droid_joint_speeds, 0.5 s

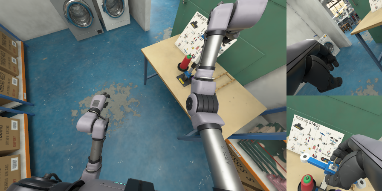R joints 68 -4 62 -21 -93 52, 742 -279 388, 26 21 -94, 63 -77 1, 35, tips 15 22 124, 23 72 125, 5 72 126, -11 41 62, -27 38 57. L joints -22 2 137 -5 -53 5, 409 291 120, 43 6 -90, -90 -4 -43, 25, tips 15 -27 124, 22 -67 125, 5 -67 125, -11 -40 66, -27 -38 59. Torso joints 369. Base. Head 9 67. Camera 218 9 739, 39 6 -92, 16 -99 0

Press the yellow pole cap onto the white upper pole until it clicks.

[0.03, 0.00, -0.01, 0.00, -0.02, -0.01, 0.60, 0.000, -0.003, 0.000, 0.000, 0.004, 0.000, 0.000, 0.004, 0.000, 0.000, 0.000, 0.002, 0.000, 0.000, 0.000, 0.00, 0.00, 0.00, 0.00, 0.00, 0.00, 0.75, 0.000, 0.000, 0.000, 0.000, 0.000, 0.000, 0.000, 0.000, 0.000, 0.000, 0.000, 0.000, 0.000, 0.000, 0.000, 0.000, 0.000, 0.000, 0.000, 0.00, 0.00]
